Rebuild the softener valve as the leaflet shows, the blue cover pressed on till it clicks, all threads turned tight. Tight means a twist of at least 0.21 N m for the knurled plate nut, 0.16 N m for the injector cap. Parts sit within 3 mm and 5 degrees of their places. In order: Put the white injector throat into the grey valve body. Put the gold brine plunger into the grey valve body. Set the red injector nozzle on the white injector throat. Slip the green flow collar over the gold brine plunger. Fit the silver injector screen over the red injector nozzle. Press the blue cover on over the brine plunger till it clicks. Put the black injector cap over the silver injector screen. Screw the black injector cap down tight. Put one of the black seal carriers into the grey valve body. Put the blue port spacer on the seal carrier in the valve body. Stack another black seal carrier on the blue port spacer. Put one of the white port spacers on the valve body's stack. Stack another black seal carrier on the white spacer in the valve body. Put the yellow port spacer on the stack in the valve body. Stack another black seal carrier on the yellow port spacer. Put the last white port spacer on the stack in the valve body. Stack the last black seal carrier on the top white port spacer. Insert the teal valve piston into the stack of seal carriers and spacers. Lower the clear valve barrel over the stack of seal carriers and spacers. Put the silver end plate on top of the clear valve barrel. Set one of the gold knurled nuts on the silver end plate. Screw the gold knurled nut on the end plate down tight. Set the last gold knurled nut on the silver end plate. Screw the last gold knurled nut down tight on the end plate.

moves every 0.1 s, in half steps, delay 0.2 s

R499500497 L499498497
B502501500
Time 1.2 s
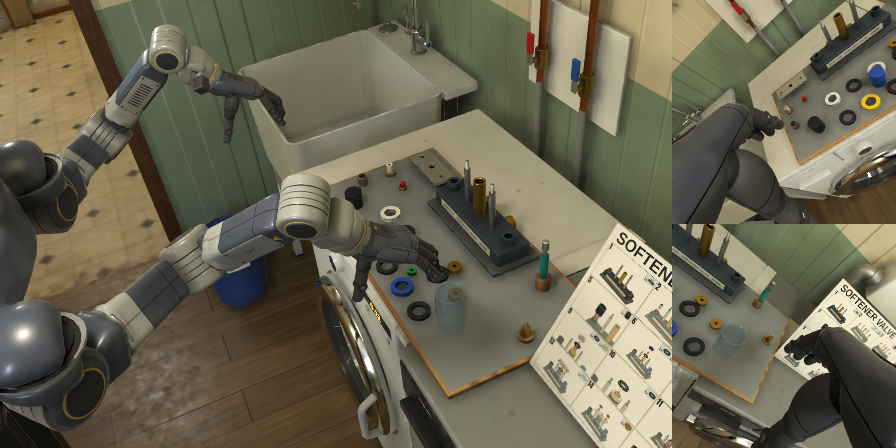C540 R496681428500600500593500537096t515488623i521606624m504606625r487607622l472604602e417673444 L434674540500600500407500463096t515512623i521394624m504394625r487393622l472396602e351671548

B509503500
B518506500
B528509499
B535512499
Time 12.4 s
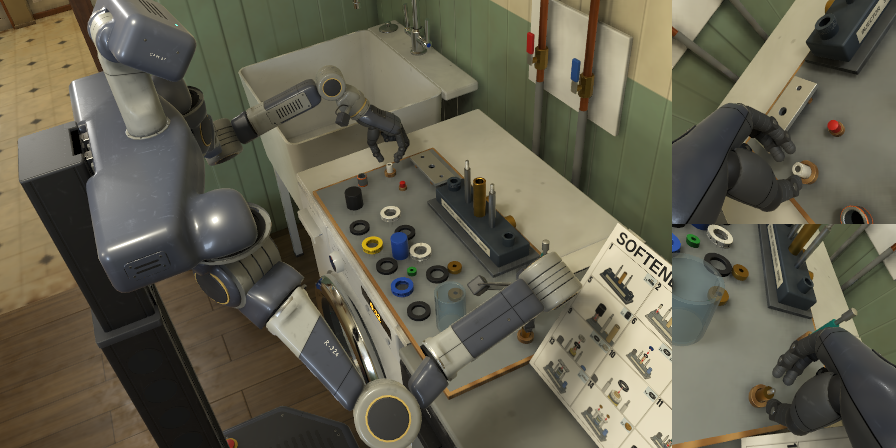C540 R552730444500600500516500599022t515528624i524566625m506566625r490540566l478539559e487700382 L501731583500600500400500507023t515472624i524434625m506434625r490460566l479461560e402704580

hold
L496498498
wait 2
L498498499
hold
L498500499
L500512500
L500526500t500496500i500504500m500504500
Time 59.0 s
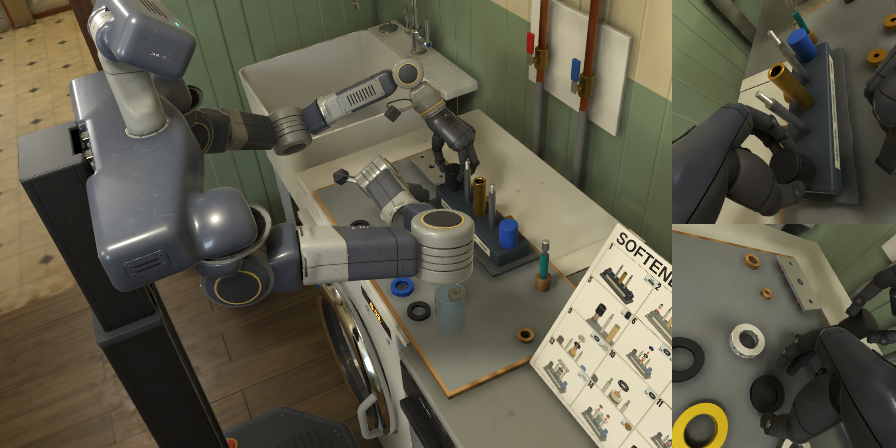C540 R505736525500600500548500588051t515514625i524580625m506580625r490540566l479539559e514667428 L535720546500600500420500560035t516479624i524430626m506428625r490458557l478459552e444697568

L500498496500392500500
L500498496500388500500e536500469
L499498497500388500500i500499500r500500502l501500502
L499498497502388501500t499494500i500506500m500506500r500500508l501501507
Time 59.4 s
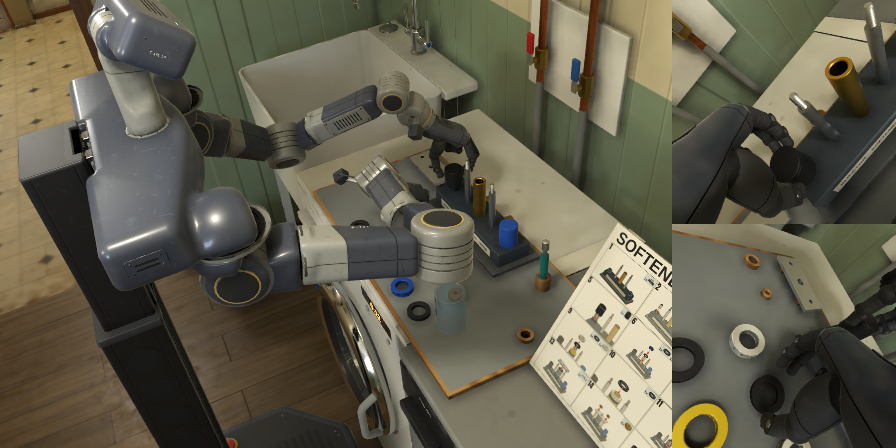C540 R505736525500600500548500588051t515514625i524580625m506580625r490540566l479539559e514667428 L535720546500600500401500485041t516481624i524426626m506425626r490459558l478460553e442703565

L499498497502388501500i500506500
L499498497502416501500i500506500m500506500r500500506
L497498496502498501500t501497499i500502499m500501499e504492500
L496500498501574503500t502493499i499504499m500503499r500500499l500500499e458514546
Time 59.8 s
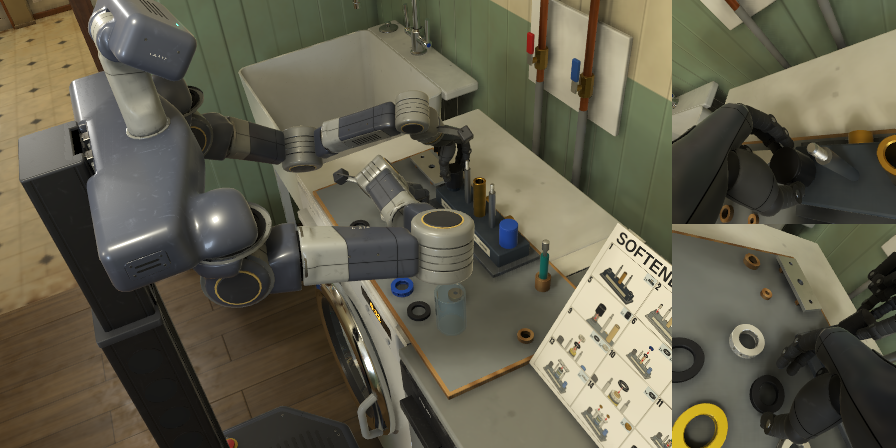C540 R505736525500600500548500588051t515514625i524580625m506580625r490540566l479539559e514667428 L536720546501600499445500417036t515480625i524429626m506428626r490460564l479461558e454700554

L496500500499606502500t503488498i499506499m500505498r500500497l500500497
L496498500500612500500t501487497i499507498m500506498l501500497
L496500498500612500500i499508498m500506498r500500497e449506546
L498500499500610500500i499509498r500500497l501499497
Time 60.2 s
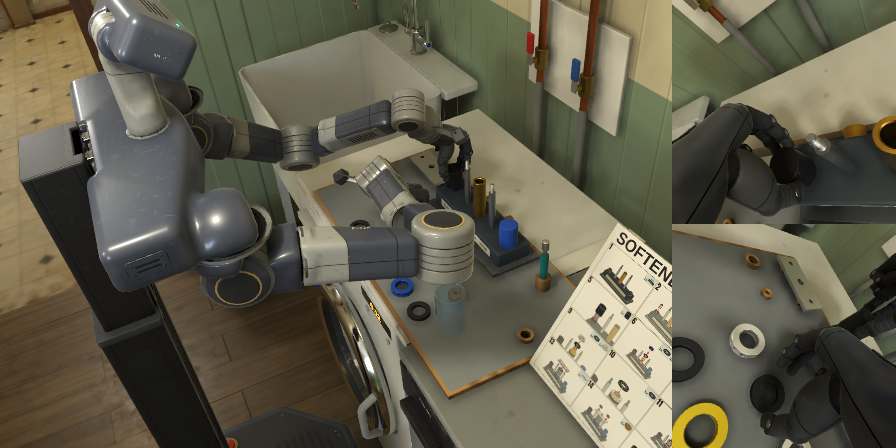C540 R504736525500600500548500588051t515514625i524580625m506580625r490540566l479539559e514667428 L535720546500600500421500439035t516479625i524429626m506429626r490460565l479461558e449702559

L498498499498608499500
L498498499497608501500t499492499i499506499m500504499l500500499
L498498499499608502500t500497500i500501500m500501500r500500501l500501501
L498498499498592499500t500501500i500499500m500499500r500500502l500500502
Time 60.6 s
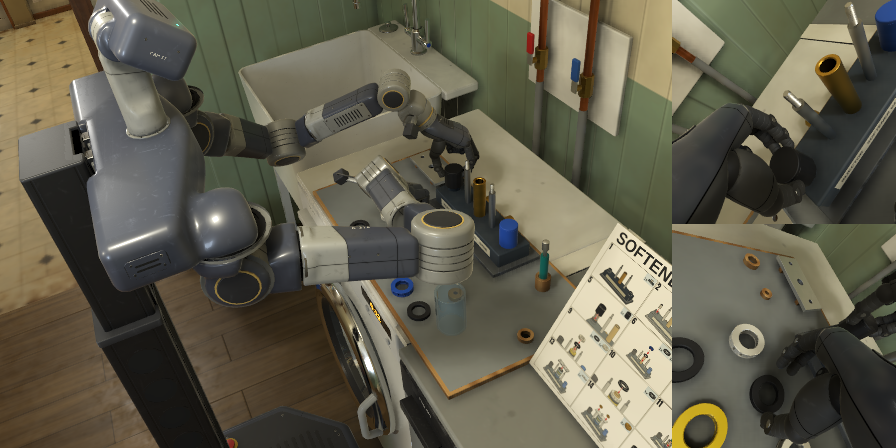C540 R505736525500600500548500588051t515514625i524580625m506580625r490540566l479539559e514667428 L535721546500600501401500516034t516478624i524429625m506429625r491460561l479460555e441701568

L498498499498518499500t500502500i500497500m500497500l500500502
L498498499500440500500t500503500i500497500m500497500e476522503
L496498498500402500500
L496498495500394500500t500501500
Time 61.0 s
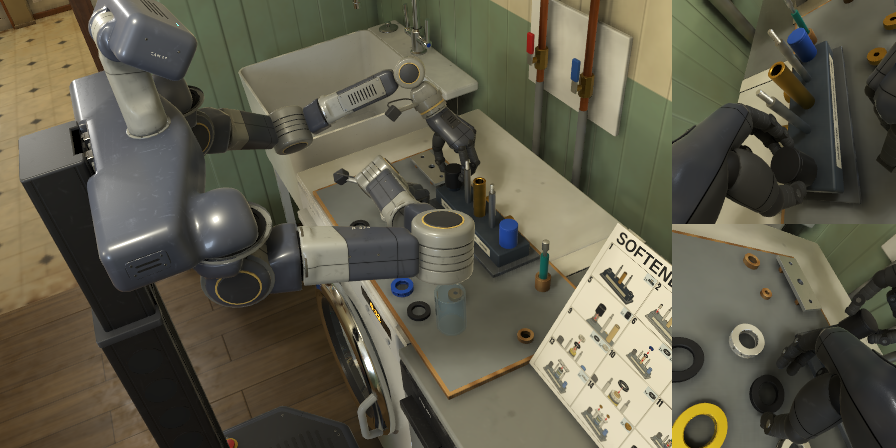C540 R505736525500600500548500588051t515514625i524580625m506580625r490540566l479539559e514667428 L536721546500600500423500564038t517480624i524427626m506428625r491460562l479461556e445696569

L498498495500392500500t499500500i500499500m500499500r500500501l500500501
L500500496500390500500m500499500r500500502
L502500496500390500500l500500501e547494461
L501498498500388500500t499497500i500504500m500503500r499500502l500500502
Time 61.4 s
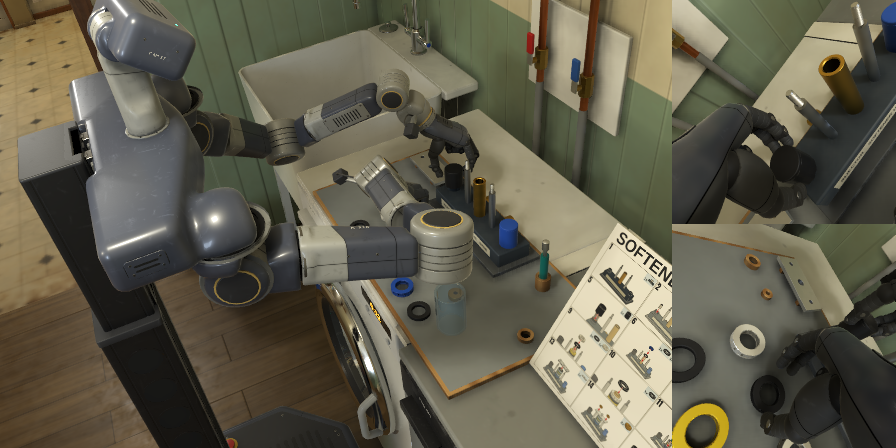C540 R504736525500600500548500588051t515514625i524580625m506580625r490540566l479539559e514667428 L535720546500600500400500493042t516482624i524425626m506426625r491460563l479461557e441702566

L498498499502388501500t499495500i500506500m500505500
L499498497502394501500t499495500i500506500m500505500e571466437
L499498497502462501500t500500499m500505500r500500501
L496498498501550503500t502496499i499502499m500502499
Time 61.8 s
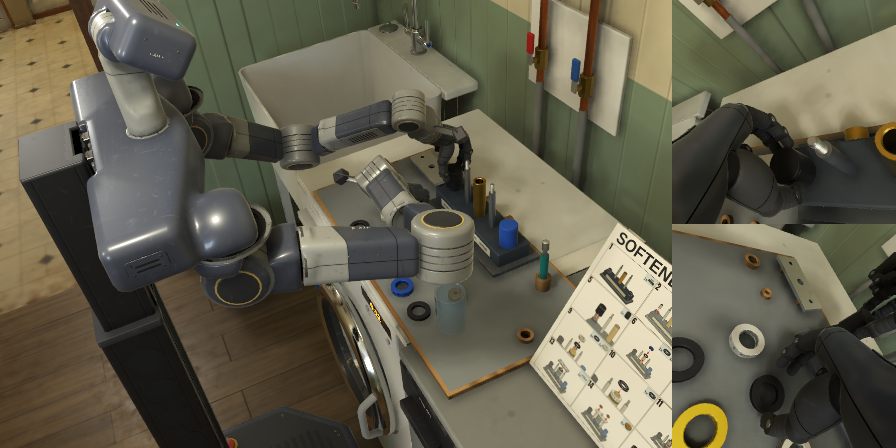C540 R505736525500600500548500588051t515514625i524580625m506580625r490540566l479539559e514667428 L535721546501600499438500422037t515480625i524428626m506427625r490460565l478461559e453700556

L496500500499598502500t502491499i499504499m500504499r500500498l501500499
L494500499500610500500t501486498i499506499m500505498r500500497l501500497e438518556
L496498498500612500500t500488498
L498500499500612500500i499507498r500500497l501500497
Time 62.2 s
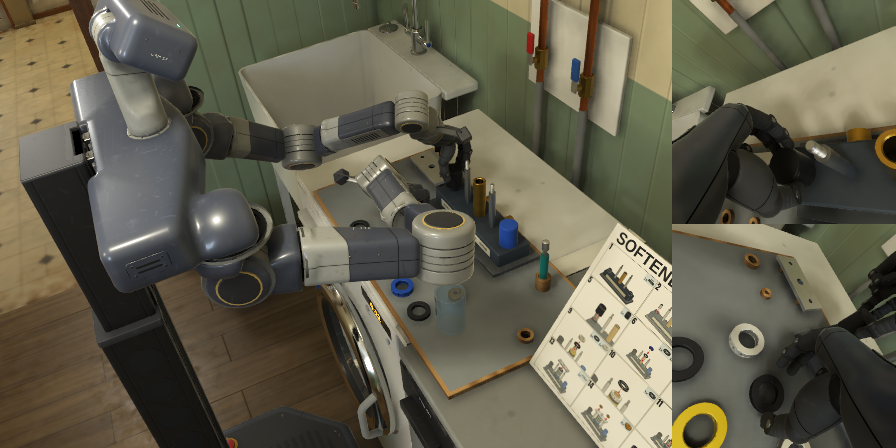C540 R505736525500600500548500588051t515514625i524580625m506580625r490540566l479539559e514667428 L536721546500600500426500433036t516479624i524429625m506429626r490460566l479461559e450701559

L498500499500610500500t499490498i499508498m500506498r500500497
L498500499500606500500t499491498i499506498m500505498l500500498
L498498499497606501500t500496499i500503500m500502499r500499500l500499500
L499498502497606501500t501500500i500499500m500499500r500500502l500500501
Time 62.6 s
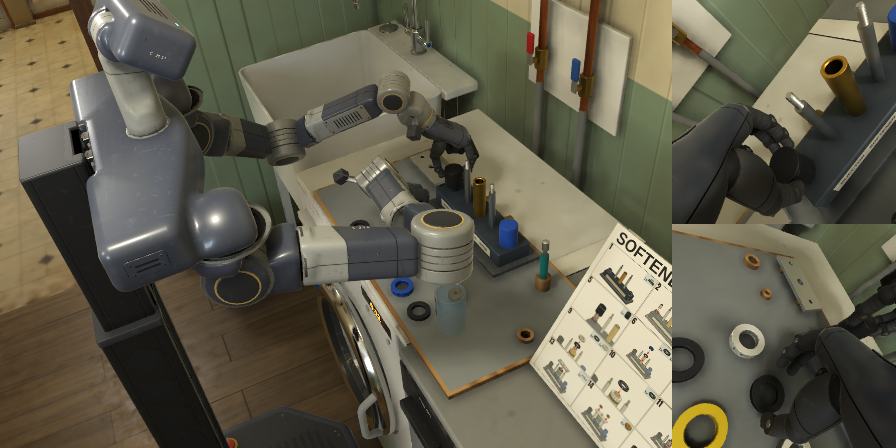C540 R505736525500600500548500588051t515514625i524580625m506580625r490540566l479539559e514667428 L535721546500600501400500509034t516478624i524429625m506429625r490460562l479461556e441701568

L498498499498552499500t500501500i500498500m500498500
L498498499500466500500t499503500i500497500m500497500
L496500498500412500500i500497500m500496500e472542490
L496498495500396500500t500502500
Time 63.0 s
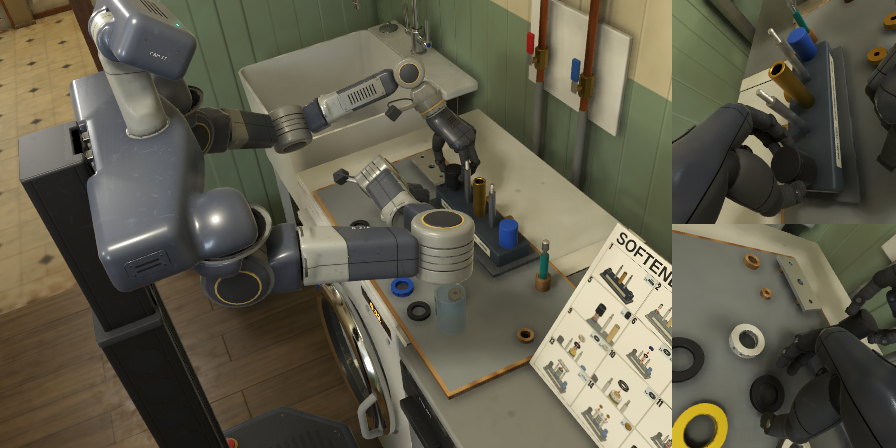C540 R505736525500600500548500588051t515514625i524580625m506580625r490540566l479539559e514667428 L536721546500600500425500567037t517480624i524427625m506428625r490460563l479461556e445695569

L497498496500392500500i500498500r500500501l500500501
L500500496500390500500i500499500r500500502l500500502
L502500496500390500500t499500500
L501498498502388501500i500501500r500500502l500500502
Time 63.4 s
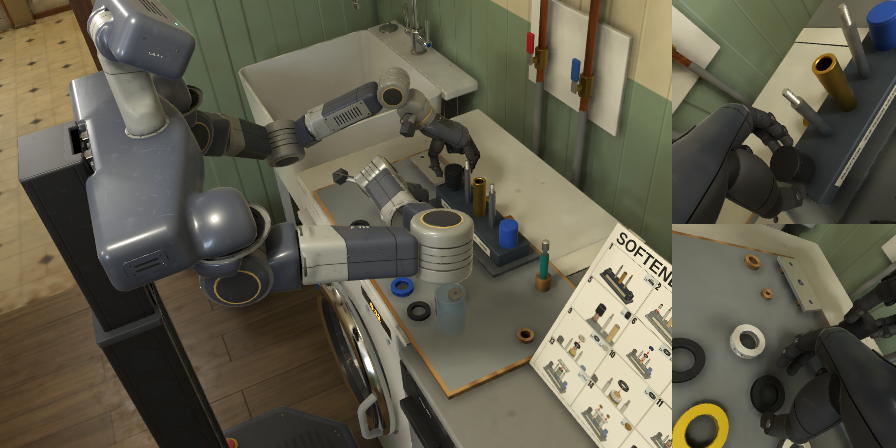C540 R504736525500600500548500588051t515514625i524580625m506580625r490540566l479539559e514667428 L535721546500600500400500501043t516482624i524424626m506424625r490460563l479461556e441703566

L501498498502388501500t499495500i500506500m501505500l500500502
L499498497502388501500t500495500
L496498498502430501500t500495500i500506500m500505500
L496498498502516501500t501500500i500506500m500501500e494498512
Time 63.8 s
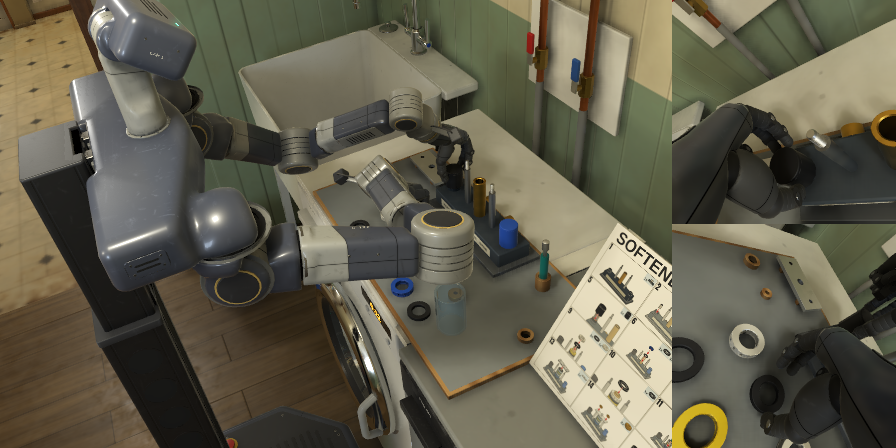C540 R505736525500600500548500588051t515514625i524580625m506580625r490540566l479539559e514667428 L536721546501600499431500427041t515481624i524425626m506425625r490460565l478461559e451702556

L496500500501584503500t501498499i499502499m500503499
L496500500501608503500t501493499i499504499m500505499r500499498l501500498
L496500500500612500500t500487497i499505498m500506498r500500497e445514550
L496500500500612500500t498488498l501499497
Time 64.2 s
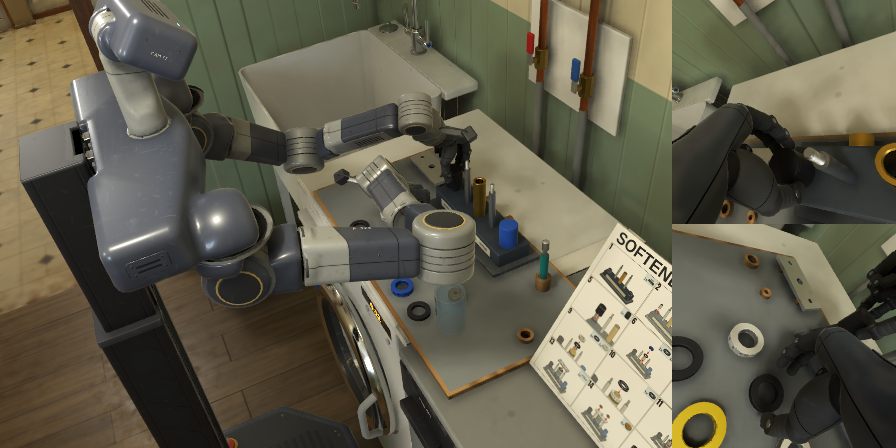C540 R505736525500600500548500588051t515514625i524580625m506580625r490540566l479539559e514667428 L536721546500600500432500427036t516480624i524430626m506428625r490460566l478461560e451702556

L497500501500610500500i499507499m500506498r500500497
L497498501500608500500r500500497l501500498
L499498502498608499500t499493499i500504499m500504499r500500499l500500499
L499498502497606501500t500499500i500500499m500501500r500500501l500500501
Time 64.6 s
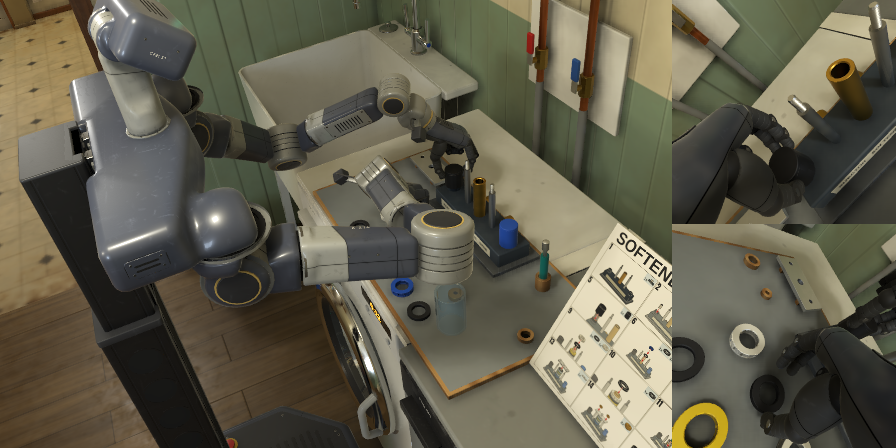C540 R505736525500600500548500588051t515514625i524580625m506580625r490540566l479539559e514667428 L535721546499600501400499501034t516478624i524429625m506429625r490460563l479460557e442703565

L499498502498580499500t501501500i500498500m500498500r500500502
L500498500498502499500t500502500i500497500m500497500
L498498499500430500500m500497500e474526502
L496498498500400500500i500498500
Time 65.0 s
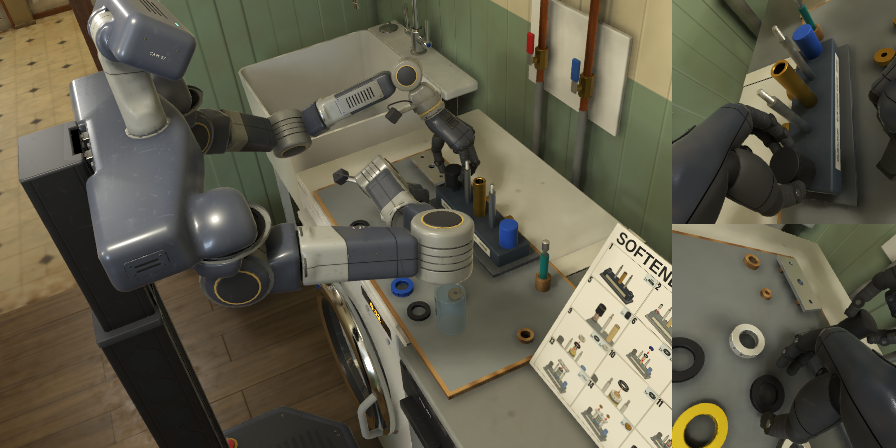C540 R505736525500600500548500588051t515514625i524580625m506580625r490540566l479539559e514667428 L535721546500600500425500566036t517479624i524428625m506428625r490460562l479460557e446696568

L497498496500394500500
L498498495500392500500
L500500496500390500500
L502500496500388500500r500500501e548492459
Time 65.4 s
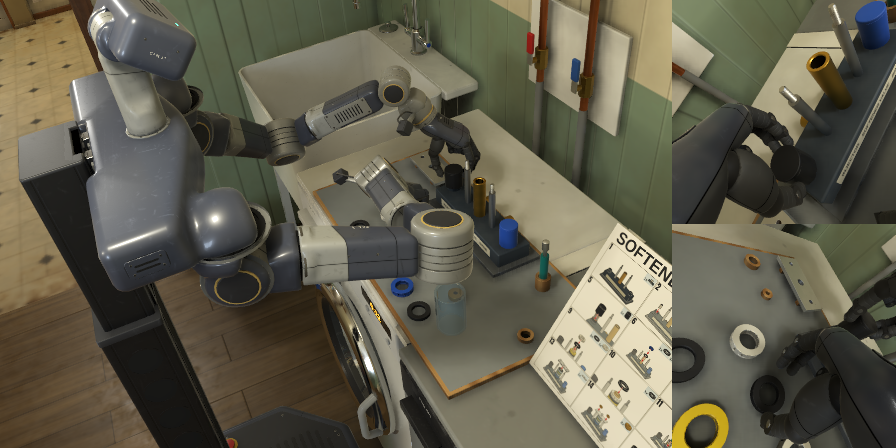C540 R504736525500600500548500588051t515514625i524580625m506580625r490540566l479539559e514667428 L535721546500600500400500509040t516481624i524426625m507425625r490460563l479460557e441702567

L499498497502388501500t499496500i500504500m500504500r500500503l500501503
L499496497502388501500t499495500i500505500m500505500
L499498497502404501500m500505500
L499498497502480501500t500499500i499500500m500501500e516488490
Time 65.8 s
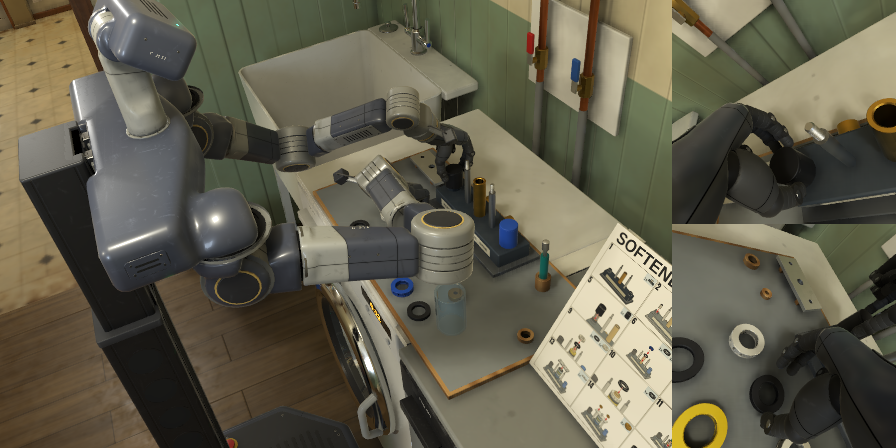C540 R505736525500600500548500588051t515514625i524580625m506580625r490540566l479539559e514667428 L535721546500600500426500433039t516480624i524426625m506426625r490460564l479460558e450702558

L496500498501562503500t501495499i499501500m500503499r500500499l500500499
L493500501499604502500t501491498i499504499m500505498r500500497l500500497
L495500502499612502500t500488498i500506499m500506498l501500497e438518554
L497500501500612500500r500500497
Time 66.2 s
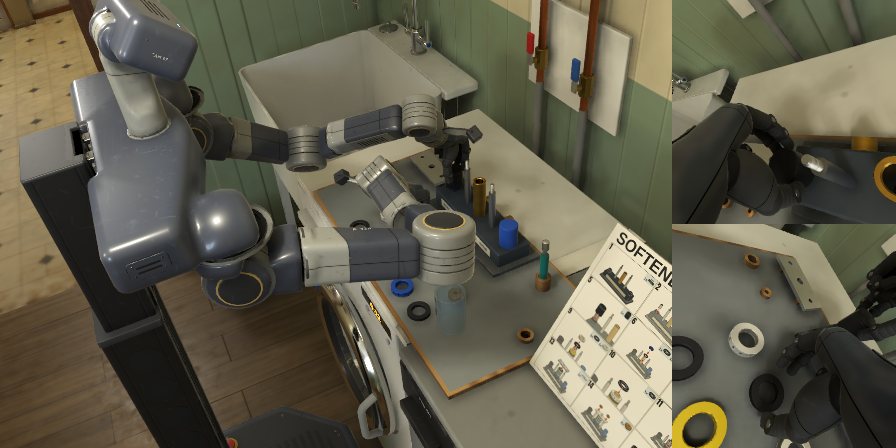C540 R505736525500600500548500588051t515514625i524580625m506580625r490540566l479539559e514667428 L536721546500600500438500421036t515479625i524429625m506428626r490460566l479461560e453700556

L497500501500612500500t498489498i499506499m500507498r500500497l501499497
L497500501498610499500
L499500502498608499500r500500497
L499500502498606499500r500500497l500500498
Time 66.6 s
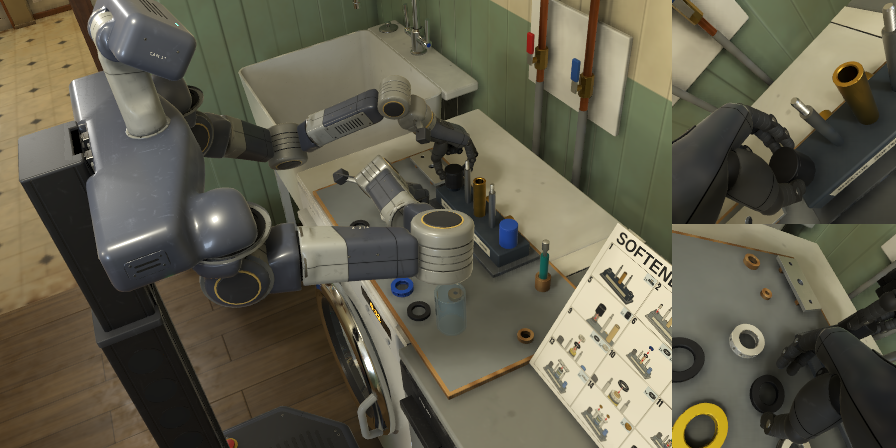C540 R505736525500600500548500588051t515514625i524580625m506580625r490540566l479539559e514667428 L535721546499600501400500493034t517478624i524429625m507428625r491460562l479461556e442703565

L499498502500604500500
L500498500498572499500t498489498r499499498l500500498
hold
L500498500498506499500
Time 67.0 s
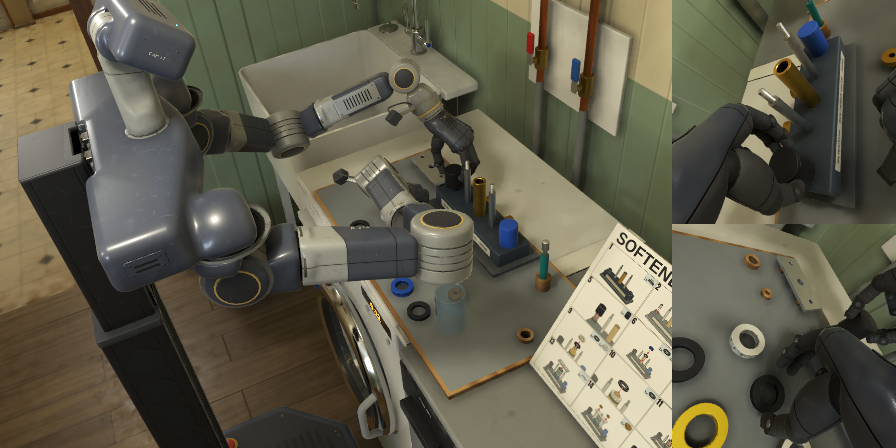C540 R504736525500600500548500588051t515514625i524580625m506580625r490540566l479539559e514667428 L535721546500600501424499565034t516478624i524429625m507428625r491460559l479460553e445696568

Lt497488497m499506498r500499499l500499499
hold
L500498500500498500500t497490498i500505499m500505499r500499499
L500498500502464501500t499496500i500502500m500502500e483510507
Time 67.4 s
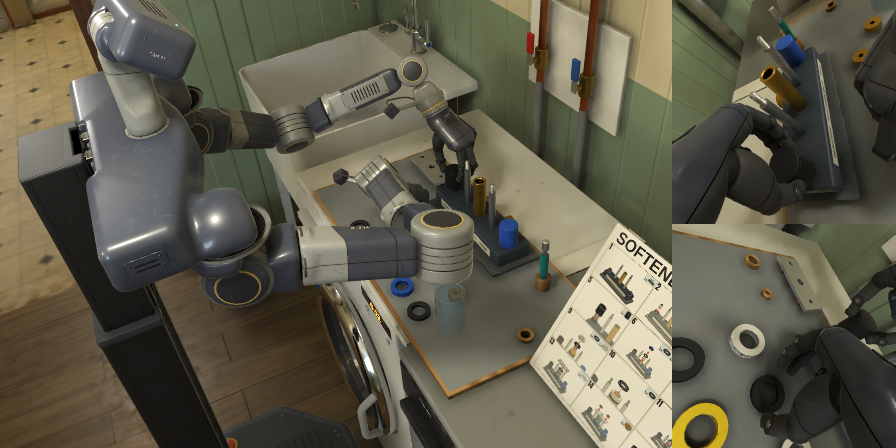C540 R504736525500600500548500588051t515514625i524580625m506580625r490540566l479539559e514667428 L535721546500600500434501575034t516478624i524429625m506429625r490459557l478459552e447694568

L500498500502422501500t500501500i500499500m501500500r500501501l500501501
L500500500500400500500t501502500i499498500m500498500r500501501
L500500500498394499500t501503500i499497500m500497500
L499498497500392500500t501503500i500497500
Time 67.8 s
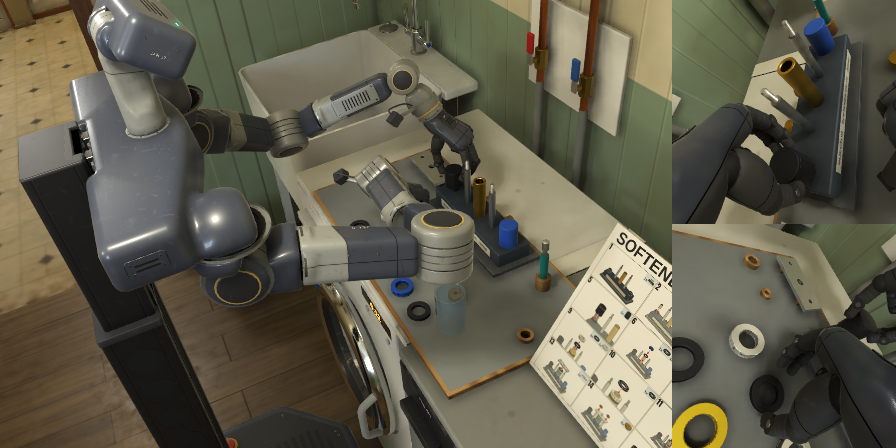C540 R505736525500600500548500588051t515514625i524580625m506580625r490540566l479539559e514667428 L535721546500600501411499545036t516479625i524429626m507427626r490459557l478460552e443697569

L497498496500390500500i500498500
L499498497500388500500t500501500r500500502l501500502e542496466
L499498497500388500500t498498500i500502500m500502500r500500506l501501505
L501498498502388501500t498494500i500506500m500506500r500500508l501501507
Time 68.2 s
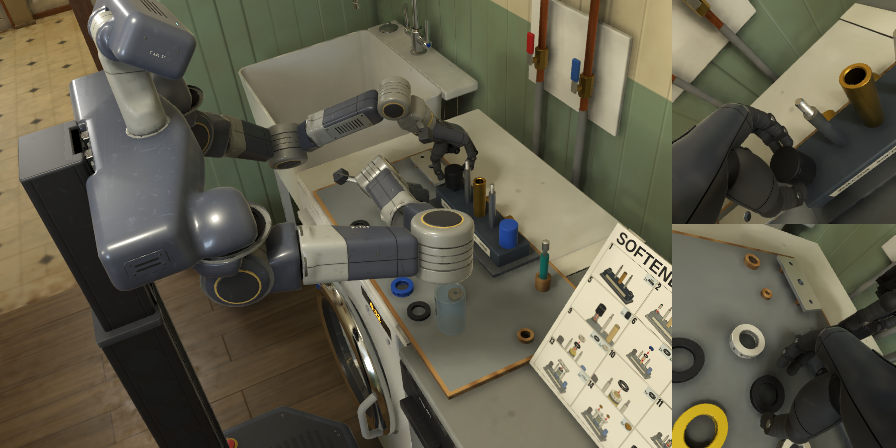C540 R505736525500600500548500588051t515514625i524580625m506580625r490540566l479539559e514667428 L535721546500600499406500467042t517482625i524425626m507425626r490460558l478460553e443703565

L499498497502390501500
L497498496502446501500t500499500i500506500m500506500
L497500496501534503500t502496499i500502499m499502499e482502522
L496500498501592503500t502492499i500504499m499505498r500500499l500500498
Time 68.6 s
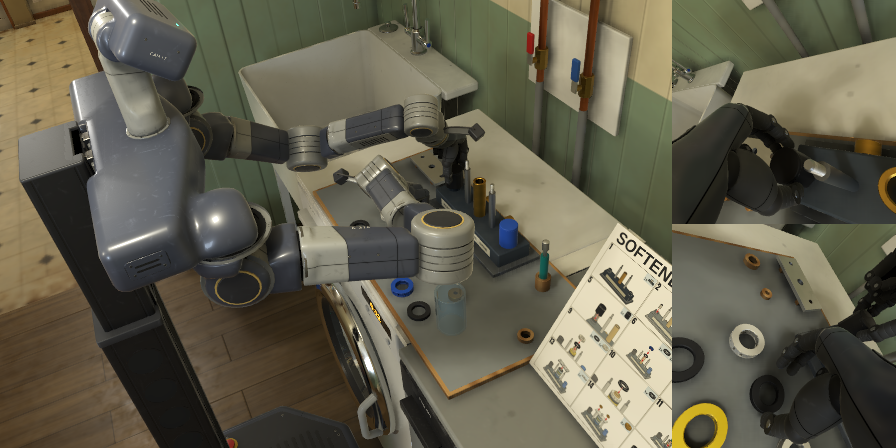C540 R505736525500600500548500588051t515514625i524580625m506580625r490540566l479539559e514667428 L536721546501600500456500410036t513480625i524429626m507428626r490460566l479461560e455699553

L495500497500610500500t502487497i499505498m500506497r500500497
L496500498500612500500i499507499l501500497e443514549
L498500499499612502500r500500497l501499497
L498498499499610502500t499489498r500500497
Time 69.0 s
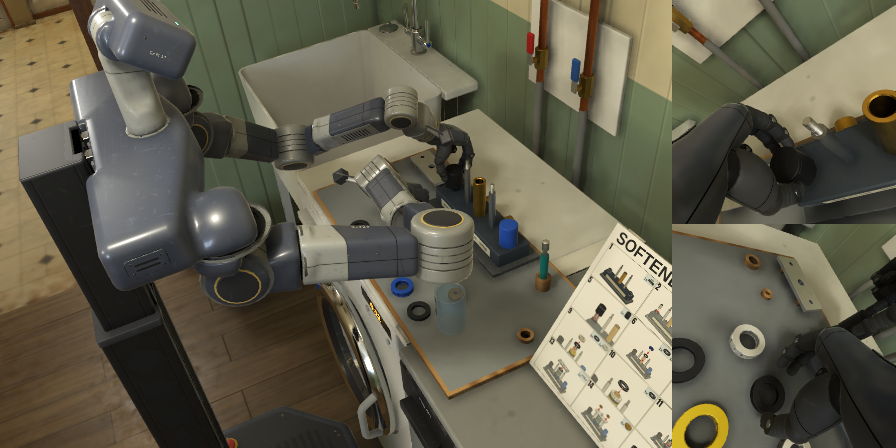C540 R504736525500600500548500588051t515514625i524580625m506580625r490540566l479539559e514667428 L535721546500600500411500455034t516478624i524428625m506429625r490460564l479461558e447702561

L498498499498608499500r500500497l500500498
L498498499498606499500t500494499i500504499m500503499r500500499
L498498499498606499500t501500500i500499500m500500501r500500502l500500501
L498498499498566499500t501501500i500498500m500498500r500500502l500500502
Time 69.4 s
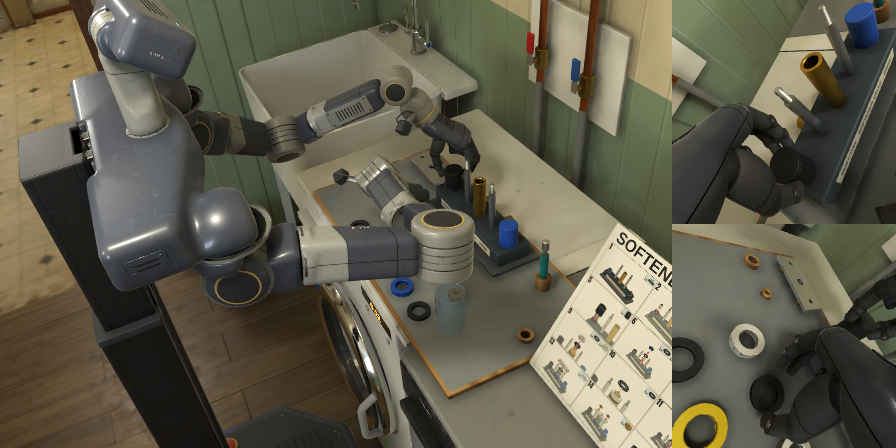C540 R505736525500600500548500588051t515514625i524580625m506580625r490540566l479539559e514667428 L535721546500600501403499525034t515478624i524429626m506429625r490460561l479460555e441700568

L498498499500484500500t500503500i500497500m500497500
L497500496502420501500i500497500e475538492
L496498495500396500500m500498500
L496496498500392500500m500498500r500500501
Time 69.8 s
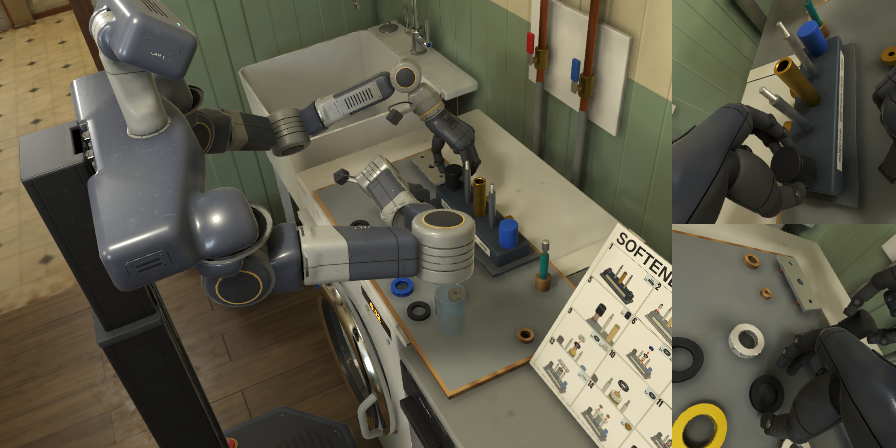C540 R505736525500600500548500588051t515514625i524580625m506580625r490540566l479539559e514667428 L535721546500600501415499552040t516481624i524426626m506427625r490460563l479461557e444696569

L499498497500392500500r500500502l500500501
L502500496500390500500
L501500498500388500500r500500502l500500502
L501498498503388499500t499495500i500506500m500505500
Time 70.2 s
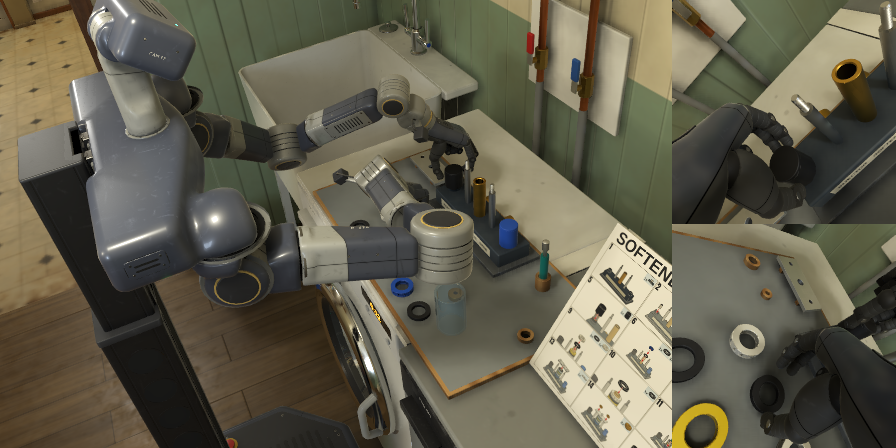C540 R504736525500600500548500588051t515514625i524580625m506580625r490540566l479539559e514667428 L535721546500600499403499475042t516482624i524425626m506425625r490460564l479461557e442703565

L499498497502388501500
L497498496502416501500i500506500m500505500
L496498498502498501500t501499500i500502500m500501500
L496498500501574503500t501495499i499503499m500504498r500500499e458514546
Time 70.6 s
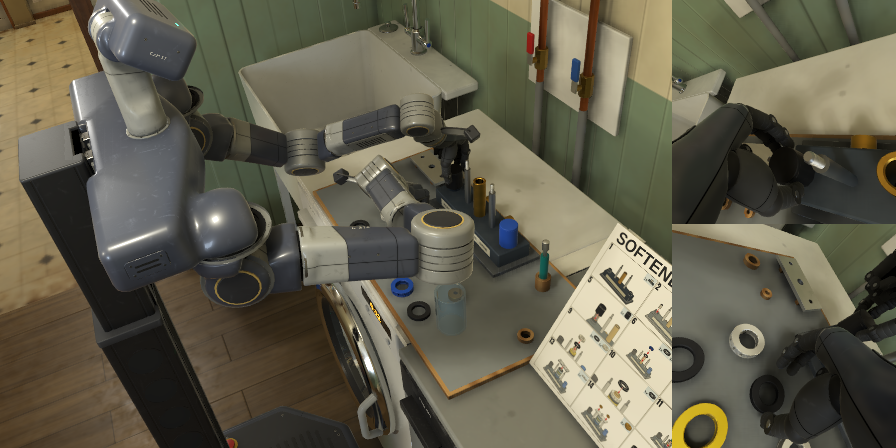C540 R505736525500600500548500588051t515514625i524580625m506580625r490540566l479539559e514667428 L536721546501600499451500413036t514479624i524429626m507427626r490460565l478461559e454701553

L495498502502606501500t501491498i499505498m500506497r500500497l501500497
L496500500500612500500t500489498i499506498
L496498500500612500500t499489498i499507499m500506499r500500497
L497498501500610500500i499507499r500500497l501500498
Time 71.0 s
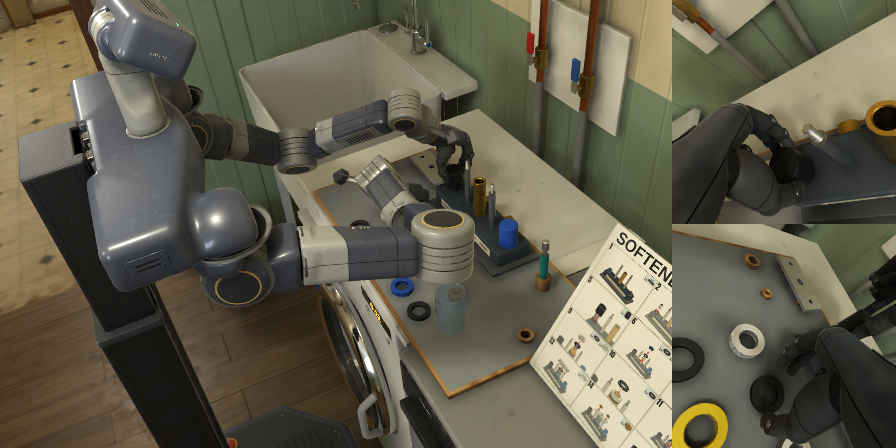C540 R504736525500600500548500588051t515514625i524580625m506580625r490540566l479539559e514667428 L535721546500600500415500448034t517478624i524429625m507428625r491460564l479461558e449703558

L499498502500608500500l500500498e487478534
L499498502498608499500t499493499i500505499m500504499
L499498502498606499500t500498500i500501500m500501500r500500501l500500501
L499498502498592499500t500501500i500498500m500499500
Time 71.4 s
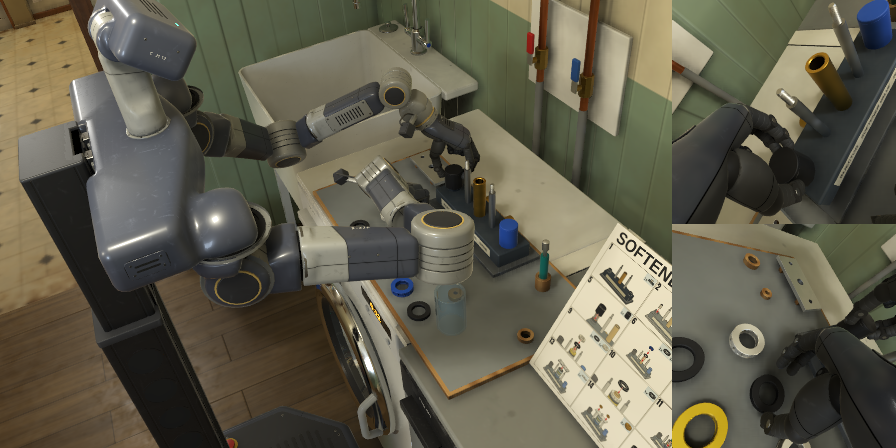C540 R505736525500600500548500588051t515514625i524580625m506580625r490540566l479539559e514667428 L535721546499600501404499526034t516478624i524430626m507428625r491460561l479461555e441702566

L500498500498520499500t500502500i500497500m500497500
L498498499500440500500t499502500i500497500m500496500
L496498498500402500500m500497500
L497498496500396500500t499501500i500498500r500500501l500500501e486526488
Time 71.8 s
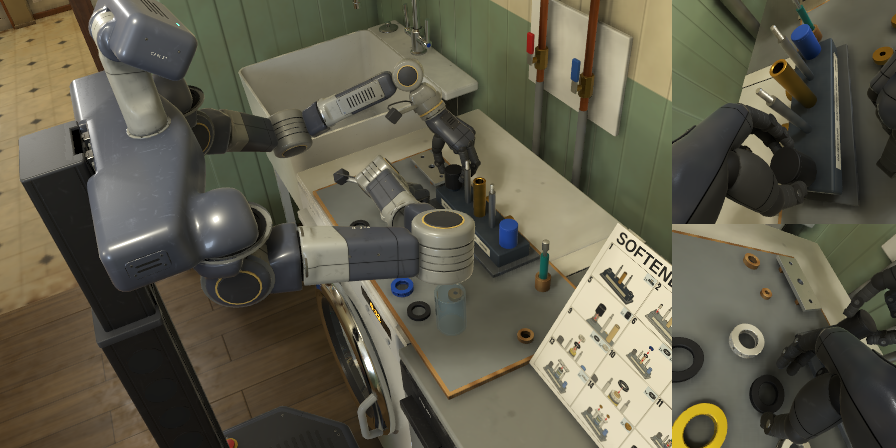C540 R505736525500600500548500588051t515514625i524580625m506580625r490540566l479539559e514667428 L535721546500600500418500558039t517480625i524427626m507426626r491460562l479461556e445697568

L499498497500392500500r500500502l500500502
L500498496500390500500t499501500
L500500496500388500500r499500502l500500502
L501498498500388500500t499497500i500504500m500503500r499500503l500500502e560482454
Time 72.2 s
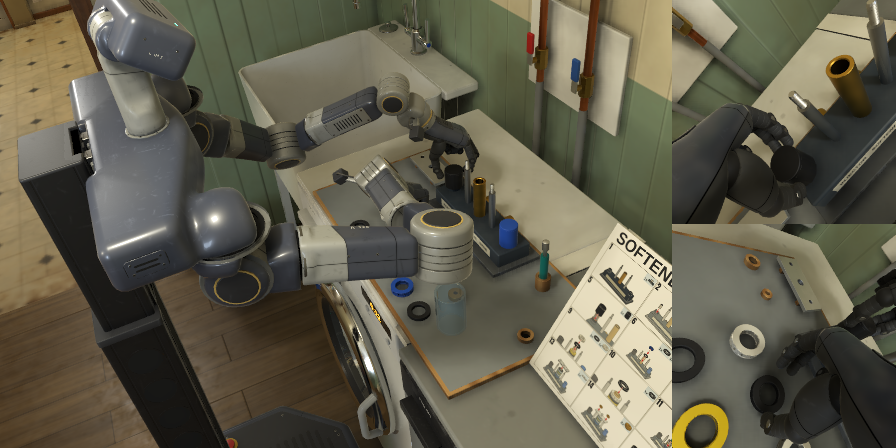C540 R504736525500600500548500588051t515514625i524580625m506580625r490540566l479539559e514667428 L535721546500600500401500483042t516481625i524425626m507424626r491460563l479461557e441703565

L501498498502388501500t499495500i500506500m500506500
L499498497502394501500t499495500i500506500
L497498496502462501500t500500499i500506500m500506500
L496498498501550503500t501497499i499502499m499503499e473510531
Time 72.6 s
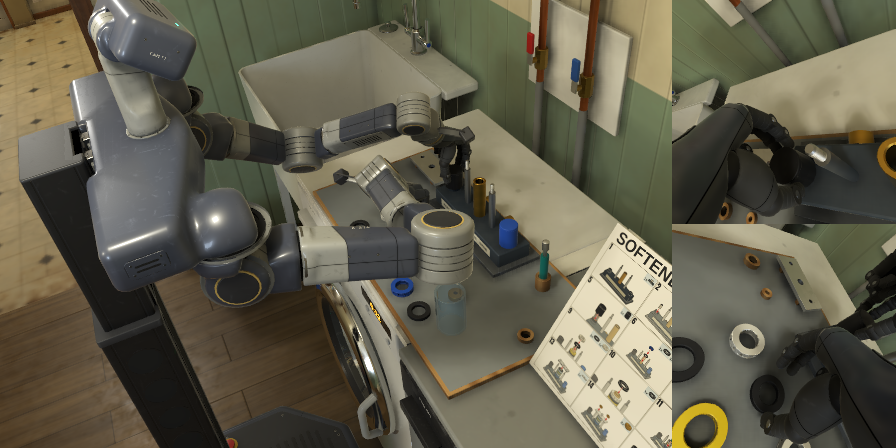C540 R505736525500600500548500588051t515514625i524580625m506580625r490540566l479539559e514667428 L536721546501600499446500416037t515480625i524429626m507428626r490460566l479461559e452701555

L496500500499600502500t501493499i499504499m499505498r500500498l500500499
L494500499500612500500t501487498i499505499m500505498r500500497l501500497
L495498497500612500500t499487498i499506499m500505498e446510548
L496500498500612500500m500506498r500500497
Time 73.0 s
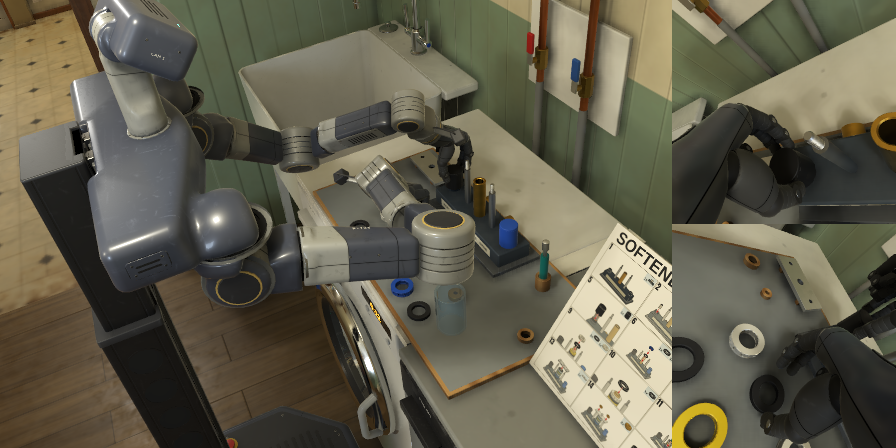C540 R505736525500600500548500588051t515514625i524580625m506580625r490540566l479539559e514667428 L536721546500600500419500441035t516479624i524430626m506429626r490460565l478461559e450702558

L498500499500610500500t498490498i499507498r500500497l501500498
L499498502498608499500t499491498m500506498l500500498
L499498502498608499500t500496499i500503499m500503499r500500499l500500499
L499498502498606499500t501500500i500499500m500499500r500500502l500500501
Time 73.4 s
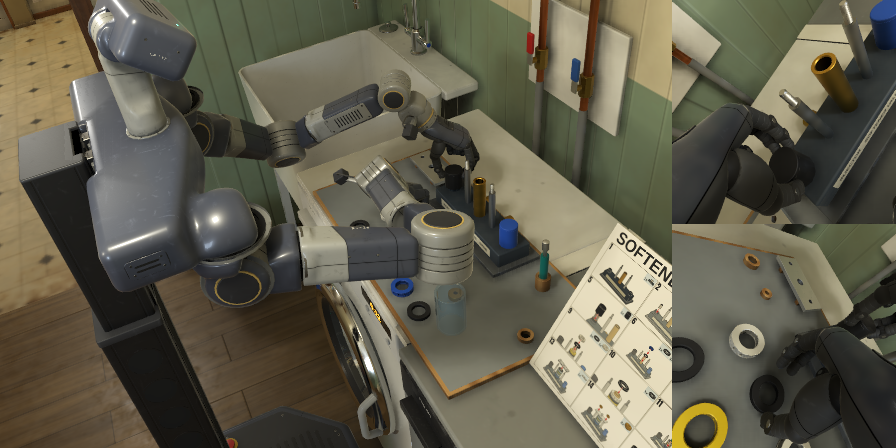C540 R505736525500600500548500588051t515514625i524580625m506580625r490540566l479539559e514667428 L535721546499600501402499518034t515478624i524430625m506428625r490460562l479461556e441702566

L500498500498552499500t500501500i500498500m500498500r500500502
L498498499498468499500t499503500i500497500m500496500
L496498498500412500500i500496500e468530501
L497498496500396500500t499502500
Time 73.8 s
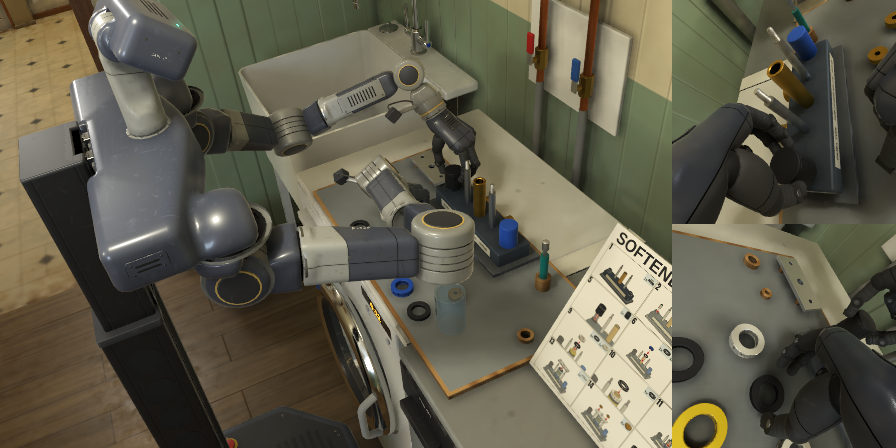C540 R505736525500600500548500588051t515514625i524580625m506580625r490540566l479539559e514667428 L535721546500600500422500563037t517480624i524428625m506427625r490460563l479461556e446696568

L499498497500394500500t500501500i500498500
L500498496500392500500t499500500r500500502l500500502
L500498496500388500500
L499500497500388500500t499500500e554488456
